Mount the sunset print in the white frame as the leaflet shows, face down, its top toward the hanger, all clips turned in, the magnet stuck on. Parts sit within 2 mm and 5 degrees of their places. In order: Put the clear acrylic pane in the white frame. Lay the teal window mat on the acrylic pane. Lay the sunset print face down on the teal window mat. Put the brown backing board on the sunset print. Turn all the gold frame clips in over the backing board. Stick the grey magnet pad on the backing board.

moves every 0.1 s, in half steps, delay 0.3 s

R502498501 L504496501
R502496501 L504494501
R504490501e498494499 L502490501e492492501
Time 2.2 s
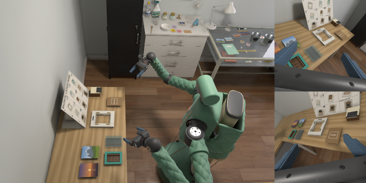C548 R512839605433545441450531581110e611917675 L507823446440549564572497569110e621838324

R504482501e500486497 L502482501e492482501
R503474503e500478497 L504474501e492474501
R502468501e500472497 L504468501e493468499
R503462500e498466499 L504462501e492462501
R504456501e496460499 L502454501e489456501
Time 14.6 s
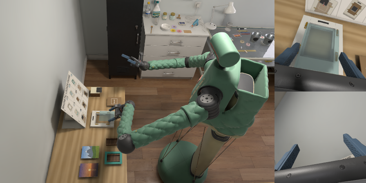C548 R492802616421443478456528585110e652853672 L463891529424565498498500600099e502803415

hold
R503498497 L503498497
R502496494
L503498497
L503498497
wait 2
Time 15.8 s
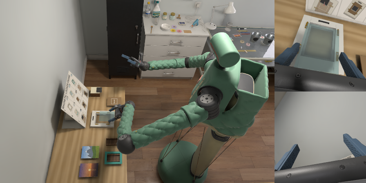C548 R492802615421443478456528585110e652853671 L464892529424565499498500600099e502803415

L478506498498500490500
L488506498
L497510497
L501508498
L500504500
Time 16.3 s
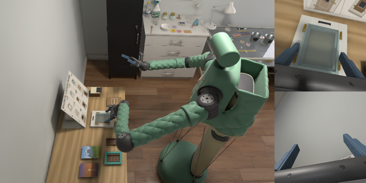C548 R492802615421443478456528585110e652852671 L456895529431572497498503600099e501800416

L499502502
L497500503
L499500502503500500500
L498500499506500499500
L501504496
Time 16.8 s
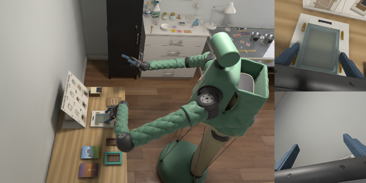C548 R492802615421443478456528585110e652852671 L455897529432573497498503600099e501801417

L501506496504500501511
L500504497
hold
hold
hold
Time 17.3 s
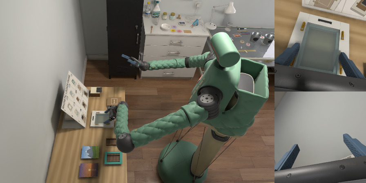C548 R492802615421443478456528585110e652852671 L454899529432573499498500600099e502802416

L503498500
hold
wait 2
R512506502497502497500 L501476498
R520516507494504492500 L504458493
R533526514489506488500 L511452468
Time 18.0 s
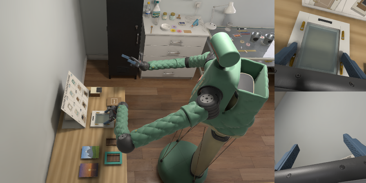C548 R492802615421443478456528585110e652852671 L454899529432573499498499600110e502803416

R541534519486508486500 L522462440499500502500
R545540522484510484500e555562437 L529476415500500503500
R543540520484510484500e554564426 L532490402500498503500e529484425
R543542520484510484500e552556429 L533500395499498504500e534484422
R539540519484510484500e545528459 L532498399e537484424
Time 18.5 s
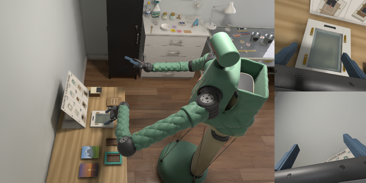C548 R499809619415449487464539584110e662859665 L457891520431572499498500600110e504798408

R521542512490508484500 L535500399499498504500e543488421
R500538503498506483500 L535498399e547486422
R478538489505502481500 L536500395499498504500e552484419
R465538479509498479500 L536498397e554480423
R458538475514498477500 L536498397500500503500e557474422
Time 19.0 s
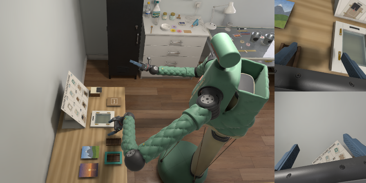C548 R507820623407462499477553582110e677869654 L466890494429570498497500600110e514793386

R458538475514498477500 L536498395501500506500
R461538475514498477500 L536498395
R462536476512496479500 L536498400500498503500
R460536477514496477500 L536496397499498504500
R460536477512496479500 L536496400
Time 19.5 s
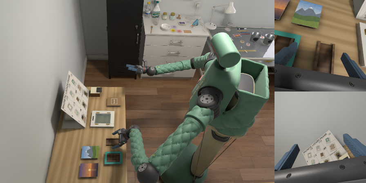C548 R497831617402480495486548587110e666854671 L476891466426567498497500600110e531787364

R470528483510498482500 L530498421500500503500
R479522488506498487500 L522498443
R491510495504498493500 L512496473499500502500
hold
R503498503
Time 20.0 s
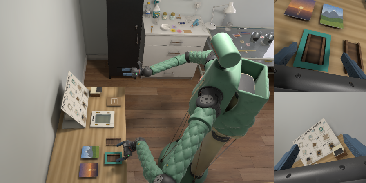C548 R487840611400498492492540591110e651842680 L484891443425566497496499600110e550780347

hold
hold
hold
R504496501 L502496501
R505496504 L502496504
hold
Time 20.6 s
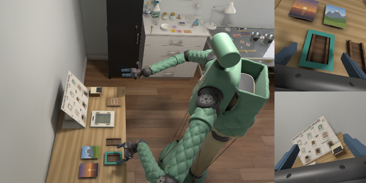C548 R486841610400500491492539592110e649840681 L485891440424565497496500600110e553778345

hold
hold
L497510500
L493524499
L490538499
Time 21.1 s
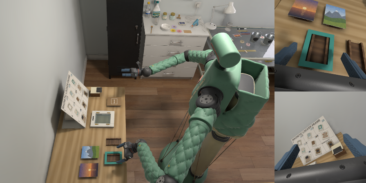C548 R486841611400500491492539592110e649840681 L485890441424565497496500600110e552779345

L489544501e468520526
L494534501
L499518502
L503506500
hold
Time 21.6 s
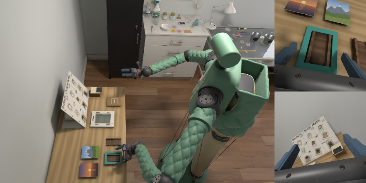C548 R486841611400500491492539592110e649840681 L482899440424565497496500600110e549782348

hold
L504496501500498500485
L502496501
hold
hold
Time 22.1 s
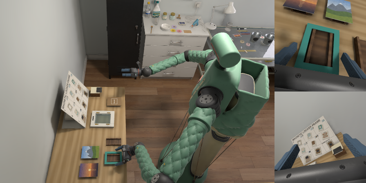C548 R486841611400500491492539592110e649840681 L482901440424565497496500600110e547783349

hold
L504496501500500500495
hold
hold
hold
R493506496504500495500 L501478506
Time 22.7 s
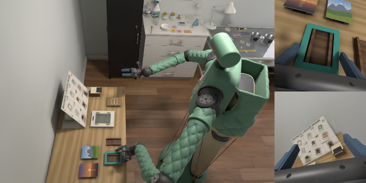C548 R486841611400500491492539592110e649840681 L482901440424565496495500600099e547783349

R482516490506500490500 L498458514
R470526483508498484500 L490458544
R464536478511498481500 L483470577500502500500
R458540475514498477500 L477482603e428530565
R458542475515496476500 L475490612e419534578
R458538475515496476500 L475492614e418534586
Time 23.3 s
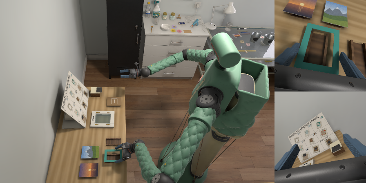C548 R483843609401505491494537593110e643836683 L482896442425565496495500600099e547782349

R461538475515498476500 L478492617
R462538474512498476500 L476492616502502501500
R462538474512496476500 L476494613
R461538475515496476500 L476492616
R461538475515496476500 L476494616e437528607
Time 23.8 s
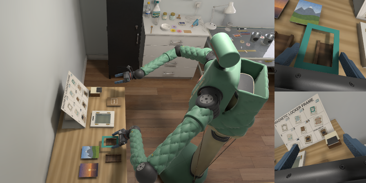C548 R471854602404526491497525597110e623826683 L474893470425566497496500600099e528790368

R461538475514498477500 L475494614e442524608
R461538478514498477500 L475494614499502502500e448524605
R462538476512498476500 L476494613e456526606
R462534476512498476500 L477492611e460522607
R470528480511498481500 L481492591
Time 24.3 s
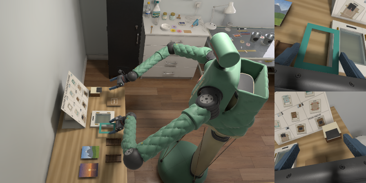C548 R459867594413548494499511599110e603817678 L465892503424565498496499600099e511798392

R480522486510498485500 L487494565
R492510494 L496496533
hold
hold
R503496500
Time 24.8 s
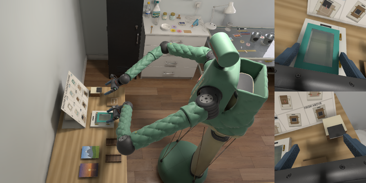C548 R450875590422563498498501600110e586810670 L459892526424565498497500600099e503802414

hold
hold
R500498503
R500498500 L500498500
R500498500
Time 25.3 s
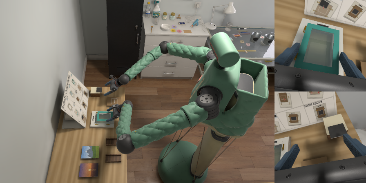C548 R450876589423564498498500600110e585810670 L459892529424565498497500600099e502803415

R503498500
hold
hold
L496504499499500494500
L488512498496500489500
L483516499494500485500
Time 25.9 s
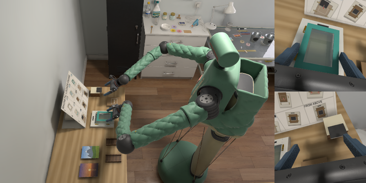C548 R449877589423564498498500600110e585810669 L458892529424565498497500600099e502803415

L487514500494500485500
L493512499
L497510500
L502508501
L502506501
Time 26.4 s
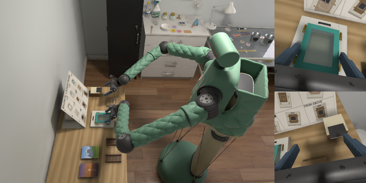C548 R449877589423564498498500600110e585810669 L455895528430572496497503600099e502802416

L500502503
L499498504501500498500
L499498504504500498500
L500500500507500501500
L500504497
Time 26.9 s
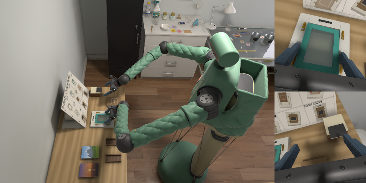C548 R449877589423564498498500600110e585810669 L454898529431572496497503600099e502803417

L500504497502500501511
hold
hold
hold
hold
